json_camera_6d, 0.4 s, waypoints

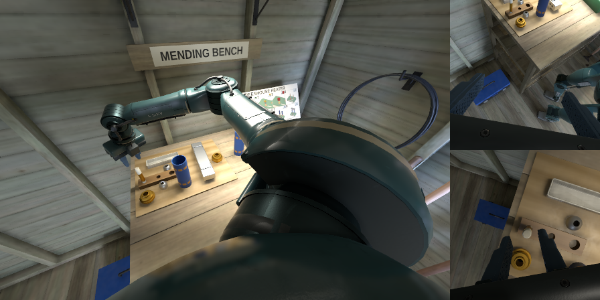R -355 37 572, -26 60 76, 55 -55 63, 37. L -425 240 75, 23 12 97, 93 26 -26, 110. Base. Head -57 41. Camera 575, 0 -75 -66
{"right": {"position": [-0.355, 0.037, 0.572], "rotation": [-0.791, -0.583, 0.187, 0.552, -0.548, 0.628], "gripper": 0.037}, "left": {"position": [-0.425, 0.240, 0.075], "rotation": [0.278, -0.959, 0.053, 0.932, 0.256, -0.256], "gripper": 0.110}, "base": [0.000, 0.000, 0.000], "head": [-0.997, 0.720]}

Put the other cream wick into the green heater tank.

{"right": {"position": [-0.354, 0.083, 0.613], "rotation": [-0.791, -0.583, 0.187, 0.552, -0.548, 0.628], "gripper": 0.037}, "left": {"position": [-0.425, 0.240, 0.075], "rotation": [0.278, -0.959, 0.053, 0.932, 0.256, -0.256], "gripper": 0.110}, "base": [0.000, 0.000, 0.000], "head": [-0.997, 0.720]}
